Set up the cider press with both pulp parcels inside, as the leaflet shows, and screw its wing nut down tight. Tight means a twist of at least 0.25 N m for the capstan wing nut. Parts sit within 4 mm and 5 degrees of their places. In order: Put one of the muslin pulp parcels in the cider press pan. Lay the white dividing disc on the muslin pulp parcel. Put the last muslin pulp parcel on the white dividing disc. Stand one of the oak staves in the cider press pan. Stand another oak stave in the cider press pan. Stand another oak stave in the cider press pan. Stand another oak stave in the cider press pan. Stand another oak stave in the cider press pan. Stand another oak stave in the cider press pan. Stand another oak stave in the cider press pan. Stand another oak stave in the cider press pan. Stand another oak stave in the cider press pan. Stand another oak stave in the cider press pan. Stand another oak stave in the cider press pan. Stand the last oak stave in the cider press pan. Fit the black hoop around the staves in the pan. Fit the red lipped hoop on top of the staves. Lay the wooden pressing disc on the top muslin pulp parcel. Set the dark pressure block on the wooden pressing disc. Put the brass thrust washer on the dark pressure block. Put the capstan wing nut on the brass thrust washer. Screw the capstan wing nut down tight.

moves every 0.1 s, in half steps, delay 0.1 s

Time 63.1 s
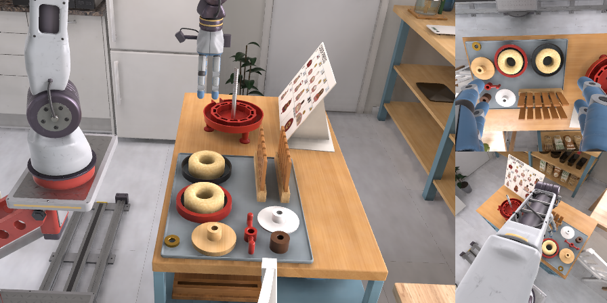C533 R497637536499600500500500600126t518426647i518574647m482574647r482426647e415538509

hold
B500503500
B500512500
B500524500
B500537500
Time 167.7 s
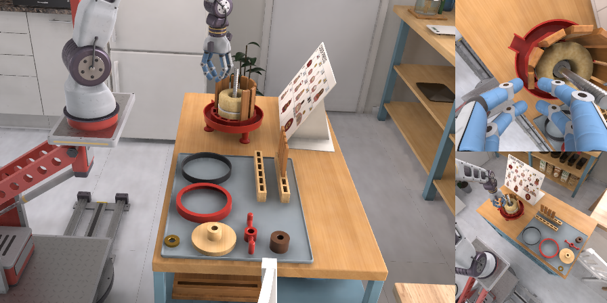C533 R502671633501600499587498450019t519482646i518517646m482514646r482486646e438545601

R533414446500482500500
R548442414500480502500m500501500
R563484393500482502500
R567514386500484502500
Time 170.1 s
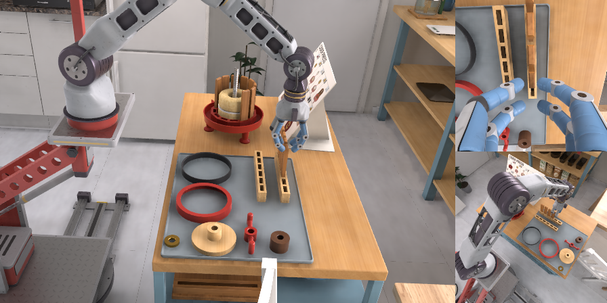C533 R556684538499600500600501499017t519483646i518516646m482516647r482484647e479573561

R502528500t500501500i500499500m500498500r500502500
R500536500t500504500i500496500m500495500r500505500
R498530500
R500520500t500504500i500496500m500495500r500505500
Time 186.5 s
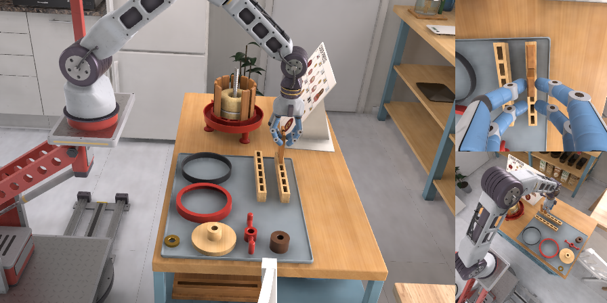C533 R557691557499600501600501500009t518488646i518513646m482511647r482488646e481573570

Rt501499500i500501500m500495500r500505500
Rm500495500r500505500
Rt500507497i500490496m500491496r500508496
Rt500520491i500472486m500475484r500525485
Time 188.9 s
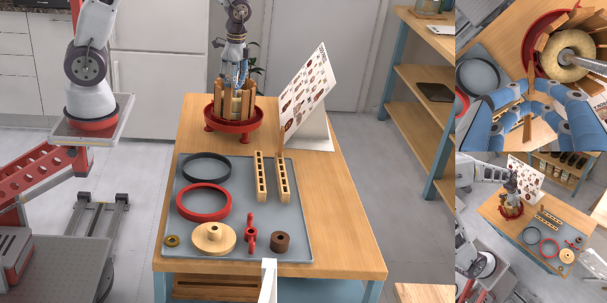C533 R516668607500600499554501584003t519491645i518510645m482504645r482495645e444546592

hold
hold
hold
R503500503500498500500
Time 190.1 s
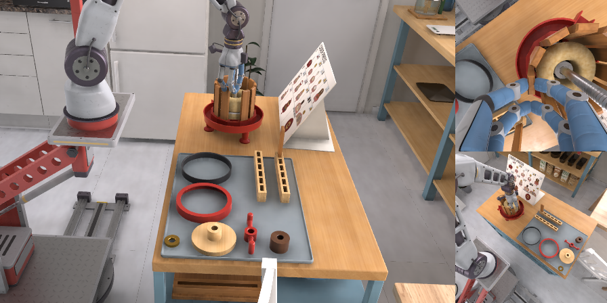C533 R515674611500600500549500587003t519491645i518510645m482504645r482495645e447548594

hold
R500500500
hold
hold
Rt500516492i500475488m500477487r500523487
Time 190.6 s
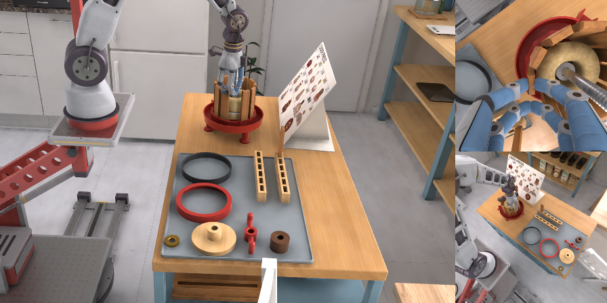C533 R514676611500600500549500587003t519491645i518510645m482504645r482495645e448548594

Rt500501500i500499500m500499500r500501500
R500498500t500499500i500501500m500501500r500499500
hold
Rt500500499i500500499m500500499r500500499
R500496500t500500499m500500499
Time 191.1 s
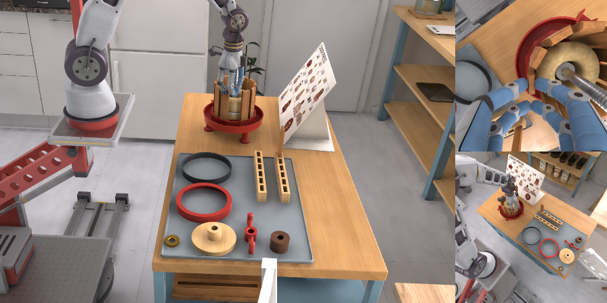C533 R514676611500600500549500587008t519489646i518513646m482506646r482492646e448548594

R500474500t500496500i500503500m500504500r500496500
R502450498498504500500t500494500i500505500m500508500r500493500
R513436487492518500500t500494501m500508501r500493501
R529444470484536498500t500498501i500502501m500506501r500495501
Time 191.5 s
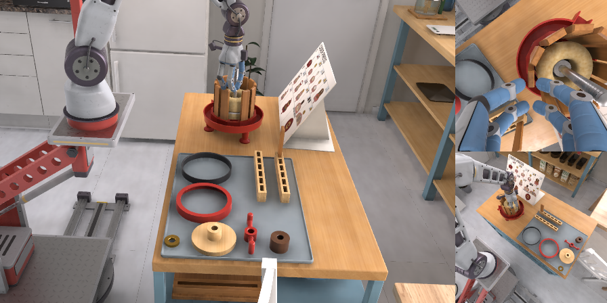C533 R515670610500600499551501586016t519484646i518516646m482511646r482488645e445547594

R556474441478548497500m500504501r500497501
R580504419475554494500
R597526407473556494500t500501500i500499500
R600528403472556490500r500499500
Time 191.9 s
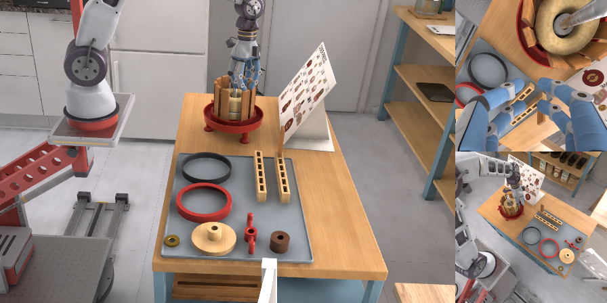C533 R530666595499598482580512559018t519483647i518517647m482516647r482484647e454551592

R602532402472556486500
R601532404473556484500
R596538411472554479500
R583544422472552479500
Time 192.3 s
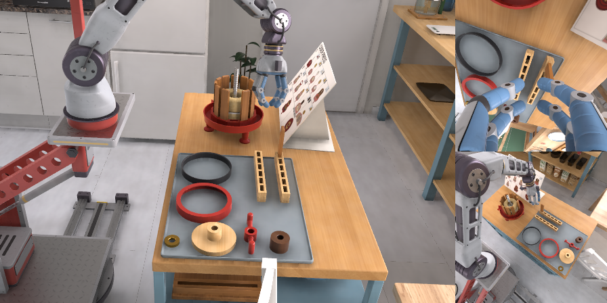C533 R547671577498594467596511527017t519484647i518517647m482516647r482484646e467559591

R554550451478542481500
R526552475483530484500
R508534494490514490500
hold
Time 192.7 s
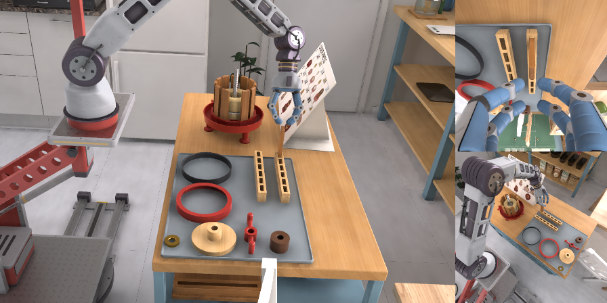C533 R557681568499588453600501499017t519484647i518517647m482516647r482484646e481572590

hold
hold
hold
R500512500
R498524500t500502500i500498500m500498500r500501500
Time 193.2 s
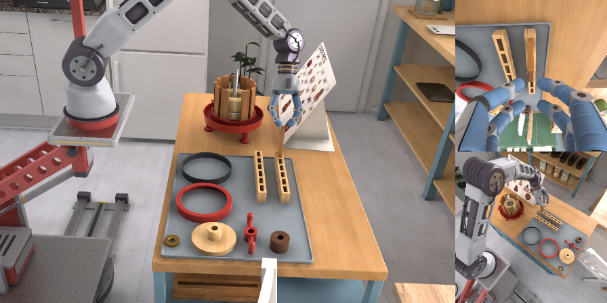C533 R557682568499588453600500499017t519484647i518517647m482516647r482484646e481572591

R498532500t500505500i500494500m500495500r500505500
R500528500t500505500
R500518500t500505500i500494500m500495500r500505500
Rt500505500i500494500m500495500r500505500
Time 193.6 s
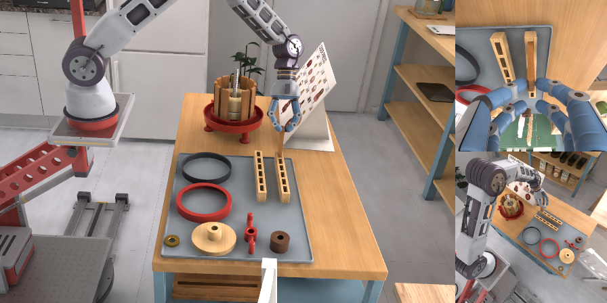C533 R557687568499588453600501499008t519488647i518512647m482512647r482487647e483574591

Rt500500499i500499499m500495500r500505500
Rt500499499m500495500r500505500
Rm500495500r500505500
Rt500515494i500479491m500483491r500516491
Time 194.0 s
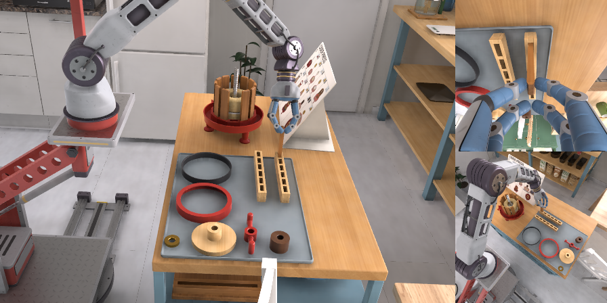C533 R557688568499588453600501499008t519488647i518512647m482508647r482492647e483574591

Rt500527486i500464479m500468478r500532478
R500498500t500534478i500455466m500459464r500541465
R500484500i500455466m500460466r500540467
R500468500t500532479m500461467
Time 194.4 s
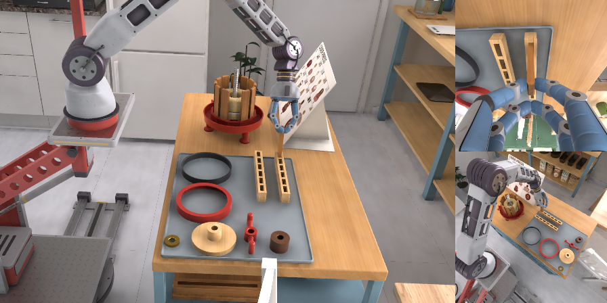C533 R557688568499588453600501499003t519491646i518510646m482504645r482495645e483574591

R500452500m500461468r500539468
R498442502500504500500
R483426502500528500500
R462416504500556502500
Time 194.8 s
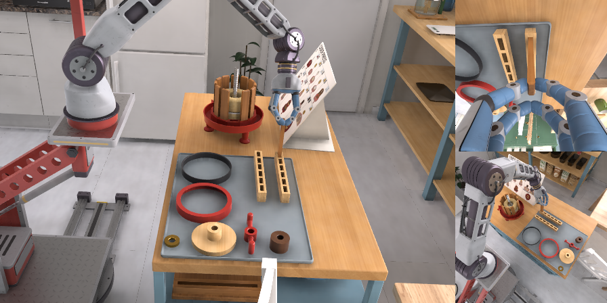C533 R557679568499588453600500498003t519491646i518510646m482504645r482495645e480570590

R438426519500576502500
R421442540500584502500
R413468569500586502500
R412486589500588502500
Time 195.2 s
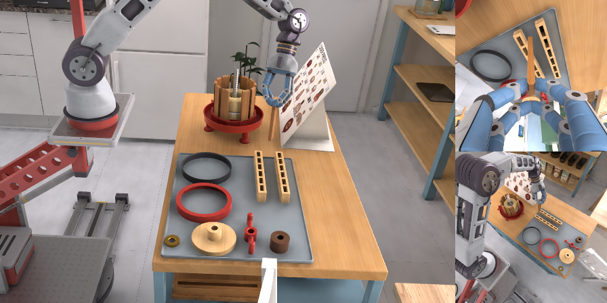C533 R545664572478588458589500454003t519491646i518510646m482504645r482495645e475566590

R414498602500588502500
R413502604502588502500
R421508603502586502500
R431514599502580502500
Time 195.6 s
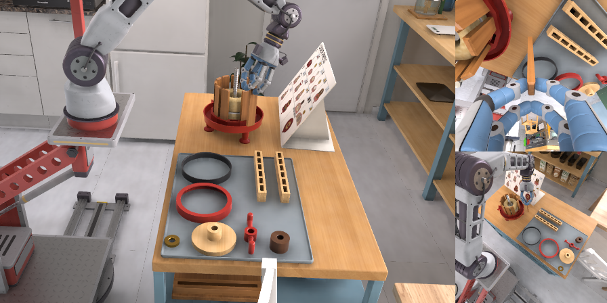C533 R527663591459588478547500412003t519491646i518510646m482504645r482495645e471563593

R451516581500564502500
R468516559500546500500
R487514532502526500500
hold
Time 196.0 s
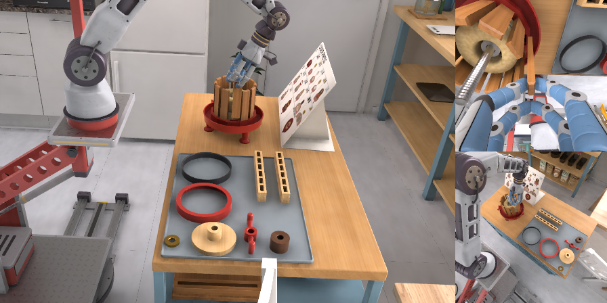C533 R517665608452588497505499400003t519491646i518510646m482504645r482495645e467560595

hold
hold
R499508504498498500500
R498514508498496500500
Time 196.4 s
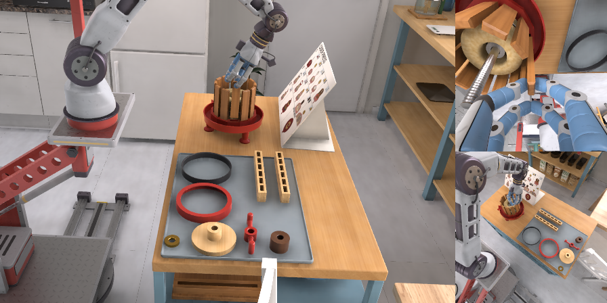C533 R516666610452588500500500400003t519491646i518510646m482504645r482495645e467560595

R498516508
R500516502
R500520500
R500524500
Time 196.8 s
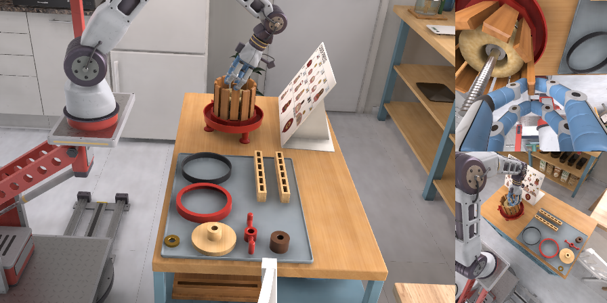C533 R516669611452588499502499400003t519491646i518510646m482504645r482495645e469561596

R500526502
R500524502
R500516500
hold
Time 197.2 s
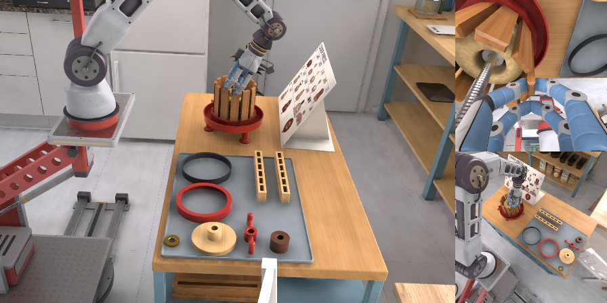C533 R516674611452588499502499400003t519491646i518510646m482504645r482495645e471563597

hold
R500500500
hold
Rt500517492i500474487m500478487r500523487
R500498500t501500500i500499500m500499500r500501500
Rt500499500i500501500m500501500r500499500
hold
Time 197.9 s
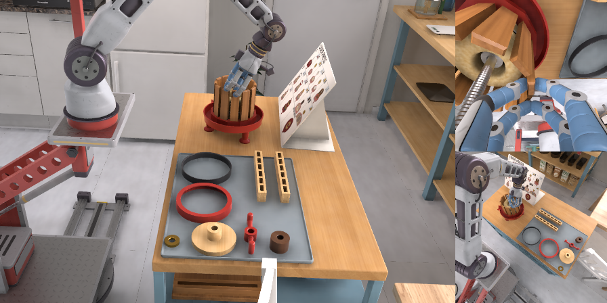C533 R516675611452588499502499400006t519489646i518511647m482506646r482494646e471563597

Rt499500499i500500499r500500499
Rt500500499i500500499m500500499r500500499
R500486500t500496500i500504500m500504500r500496500
R500460500t500494500i500505499m500508500r500493500
